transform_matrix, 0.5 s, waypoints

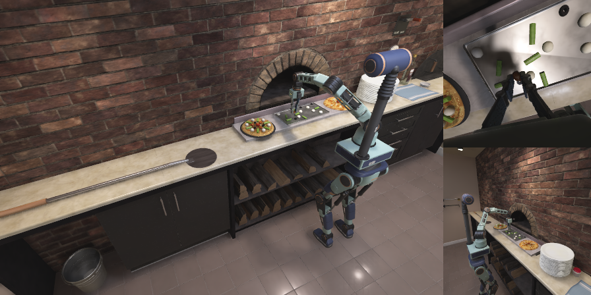R 545 195 69, 0 -1 -100, -7 -100 1, 19. Base. Camera -863 1353 1030, 75 -28 -60, -38 -92 -5
matrix: 0.997 -0.075 0.000 0.545 -0.075 -0.997 -0.006 0.195 0.000 0.006 -1.000 0.069; gripper: 0.019
base: 0.000 0.000 0.000

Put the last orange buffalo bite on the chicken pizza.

matrix: 0.941 0.340 -0.003 0.560 0.340 -0.941 -0.004 0.002 -0.004 0.003 -1.000 0.089; gripper: 0.017
